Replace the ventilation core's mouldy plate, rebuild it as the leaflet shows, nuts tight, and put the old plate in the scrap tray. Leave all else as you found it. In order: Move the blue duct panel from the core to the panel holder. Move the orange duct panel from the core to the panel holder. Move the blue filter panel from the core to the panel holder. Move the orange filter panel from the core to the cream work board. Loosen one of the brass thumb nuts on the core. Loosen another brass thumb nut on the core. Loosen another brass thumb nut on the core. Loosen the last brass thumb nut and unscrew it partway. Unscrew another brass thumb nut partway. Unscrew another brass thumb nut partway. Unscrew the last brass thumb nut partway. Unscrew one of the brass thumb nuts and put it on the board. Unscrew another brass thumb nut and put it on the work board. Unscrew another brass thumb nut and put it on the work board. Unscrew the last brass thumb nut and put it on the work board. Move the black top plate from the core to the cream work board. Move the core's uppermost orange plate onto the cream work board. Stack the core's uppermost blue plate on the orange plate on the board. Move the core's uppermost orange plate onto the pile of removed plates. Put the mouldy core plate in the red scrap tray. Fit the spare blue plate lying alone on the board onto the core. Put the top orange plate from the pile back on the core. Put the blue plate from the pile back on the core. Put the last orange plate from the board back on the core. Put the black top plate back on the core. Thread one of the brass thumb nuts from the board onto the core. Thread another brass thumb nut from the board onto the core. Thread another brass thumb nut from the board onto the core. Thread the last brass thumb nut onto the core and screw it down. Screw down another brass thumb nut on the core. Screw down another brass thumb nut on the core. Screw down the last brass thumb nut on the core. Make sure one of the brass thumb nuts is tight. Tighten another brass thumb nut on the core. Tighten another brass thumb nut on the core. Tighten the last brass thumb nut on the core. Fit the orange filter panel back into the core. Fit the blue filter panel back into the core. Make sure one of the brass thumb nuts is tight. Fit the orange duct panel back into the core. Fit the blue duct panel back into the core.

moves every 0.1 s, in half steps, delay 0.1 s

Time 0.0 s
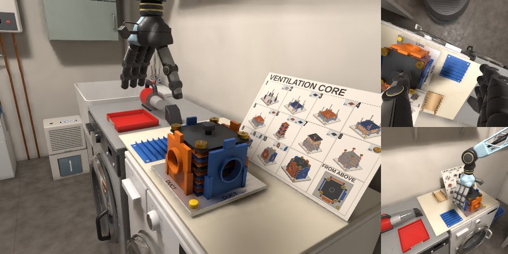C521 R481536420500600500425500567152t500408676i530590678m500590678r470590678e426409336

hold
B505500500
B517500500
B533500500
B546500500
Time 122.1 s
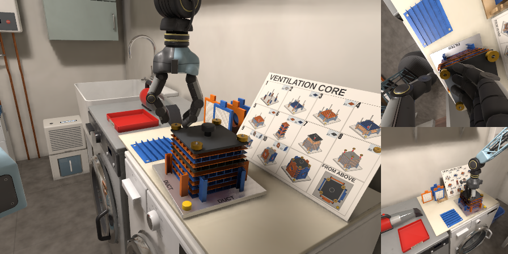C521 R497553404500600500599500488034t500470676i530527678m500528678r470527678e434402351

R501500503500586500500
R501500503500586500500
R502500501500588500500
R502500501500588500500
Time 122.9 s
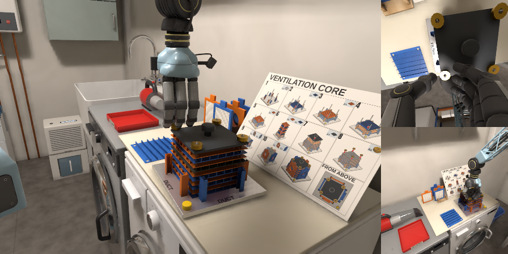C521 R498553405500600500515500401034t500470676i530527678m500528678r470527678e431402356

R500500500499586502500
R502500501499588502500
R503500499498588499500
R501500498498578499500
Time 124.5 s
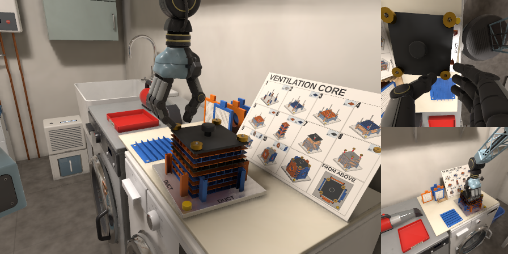C521 R498553404500600500408500460034t500470676i530527678m500528678r470527678e417406377

hold
hold
Rt500501500m500499500
R501506498t500504500i500497500m500496500r500497500e497506512
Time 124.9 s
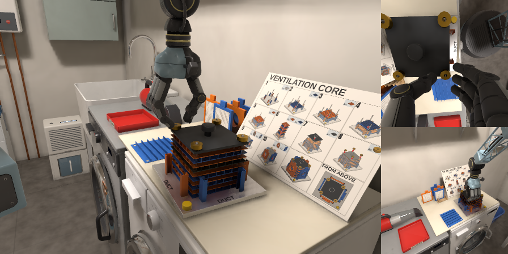C521 R498553404500600500406500467034t500470676i530527678m500528678r470527678e414408381

R499514497t500506500i500493500m500494500r500493500e499512522
R499516497i500495500r500494500
R501514498t500505500i500496500m500494500r500495500
R501508498t500505500i500496500m500499500r500495500
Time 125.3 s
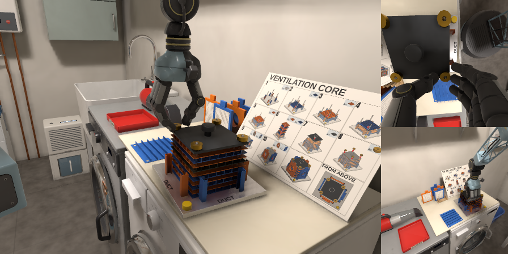C521 R498555404500600500406500467025t500475676i530522678m500523678r470522678e413409384

R502506501500496500500t500502499i500500501m500498499r500500499
R502504501500480500500t500504498i500499499m500495498r500499499
R500502500500458500500t500508497i500497499m500492498r500498499
R499500502500430500500t500510496i500495498m500491497r500496499
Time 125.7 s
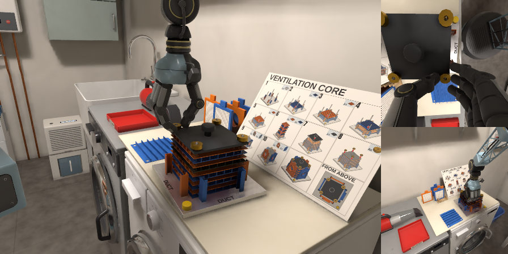C521 R498556404500600500408500461023t500478676i530520678m500525678r470520677e415409384

R499500502500410500500
R497500501500404500500t500510496i500497499m500490497r500497499
R497500501500404500500t500510497
R497500498500404500500
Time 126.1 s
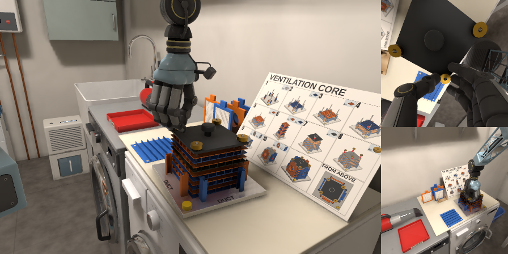C521 R498556404500600500447499415022t500479675i530516676m500524678r470516676e419407378

R497500498500404500500r500499500
R497500498502404501500
R497502498502406501500
R498502496500406500500
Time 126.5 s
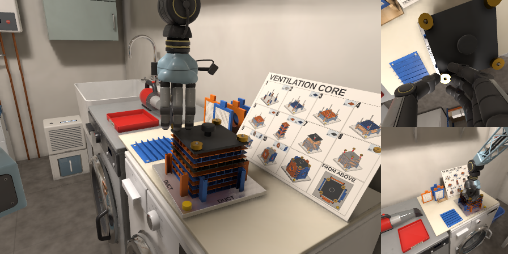C521 R498556405500600500515500401021t500479675i530515676m500524678r470515676e423405372

R496500495500408500500
R497500494500410500500
R499502495500410500500
R499502495500408500500m500490497
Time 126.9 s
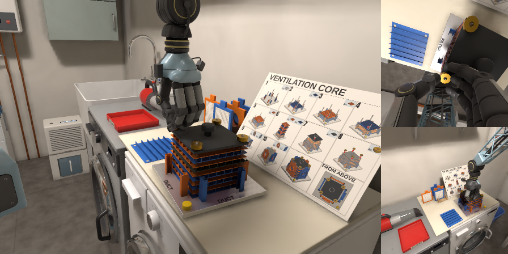C521 R497556405500600500575500434021t500479675i530515676m500524678r470515676e426404367

R499502495500408500500
R500502493500410500500
R501502494500410500500m500489497
R503502495500410500500
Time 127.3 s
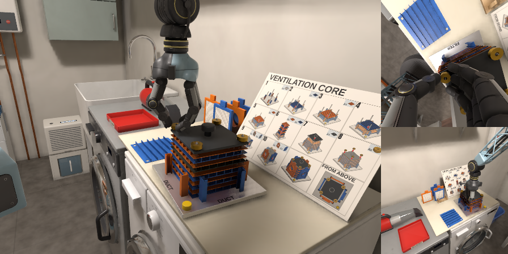C521 R497556404500600500600500496021t500480675i530515676m500524678r470515676e428403363

R503502495500410500500
R503502495500410500500
R505502496500410500500
R504502498500412500500
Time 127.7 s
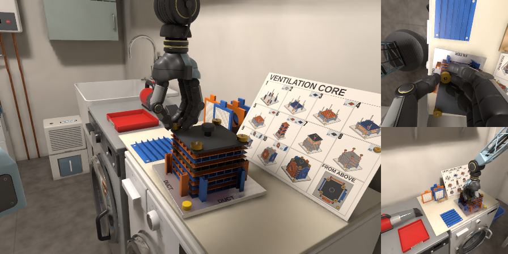C521 R497556404500600500580500559021t500480675i530515676m500524678r470515676e431403359

R504502498500412500500
R504502498500414500500
R504502498500414500500
R505502499500414500500
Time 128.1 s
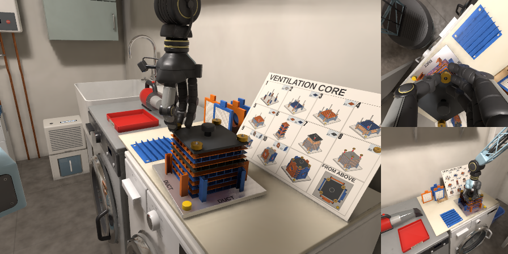C521 R497556404500600500527500596021t500480675i530515676m500524678r470515676e433403356

R504502500500412500500
R503502499500412500500i500499500m500487497r500499500
R503502499500410500500
R502502501500410500500
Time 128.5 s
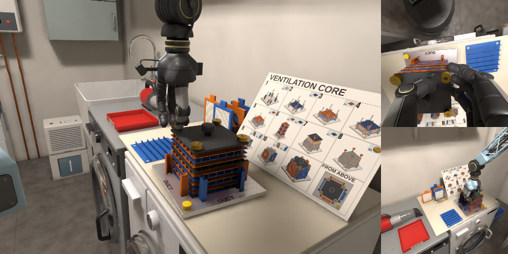C521 R498556403500600500463500593021t500481675i530515676m500525679r470514676e436403353

R502502501500410500500
R502502501500410500500
R502502501500408500500
R502504501500408500500
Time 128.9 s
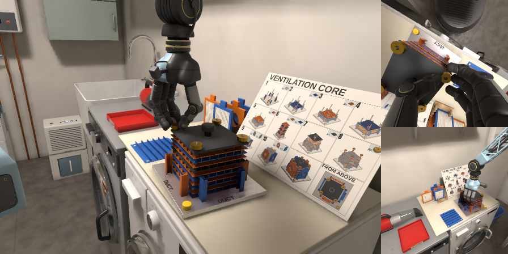C521 R498556404500600500413500549021t500481675i530514676m500525679r470514676e438403351

R500504500500410500500
R499502502500410500500
R499502502500410500500t500509497i500499500m500486496r500499500
R500504500500410500500
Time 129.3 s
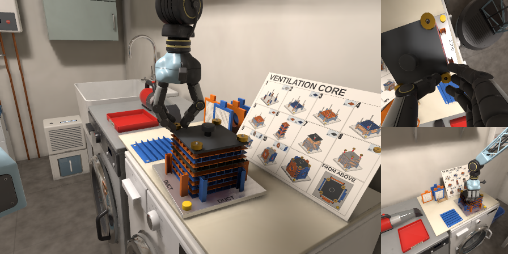C521 R498556404500600500401500483020t500481675i530514676m500525679r470514676e441403348

R498504499500432500500
R498502499500462500500
R498502499500478500500
R499504497499482502500e513504489
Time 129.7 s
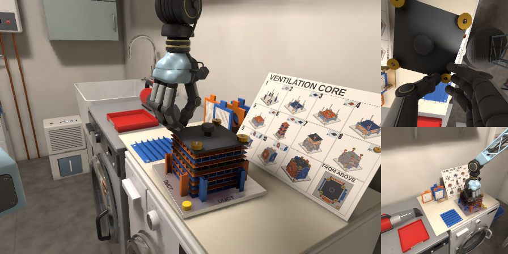C521 R498556405500600500421500438020t500481675i530514676m500524679r470513676e443404345

R499504497499482502500e526506476
R499504497500482500500e533508466
R499504497500482500500e535510463
R499504497499482502500e536514461
